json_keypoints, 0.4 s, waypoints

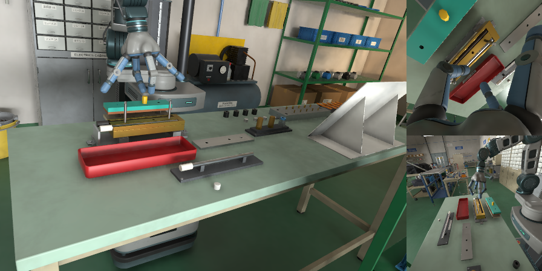R 403 -187 168, 21 14 -97, 97 6 22, 40, tips 0 -26 158, 124 0 138, 0 32 158, -124 0 138. Base. Camera 1212 -486 404, -77 50 -40, 49 86 14
{"arm": {"points": [377.4, -203.2, 284.4, 374.1, -188.4, 161.6, 432.2, -184.8, 175.1], "thumb": [0.0, -26.4, 157.8], "index": [124.0, 0.0, 138.2], "middle": [0.0, 32.3, 158.0], "ring": [-123.8, 0.0, 138.3]}, "base": [0.0, 0.0, 0.000]}

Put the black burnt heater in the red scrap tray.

{"arm": {"points": [331.1, -300.0, 262.4, 358.5, -274.1, 147.5, 386.3, -272.6, 158.4], "thumb": [0.0, -19.8, 155.6], "index": [123.0, 0.0, 138.2], "middle": [0.0, 18.7, 154.8], "ring": [-123.8, 0.0, 137.3]}}
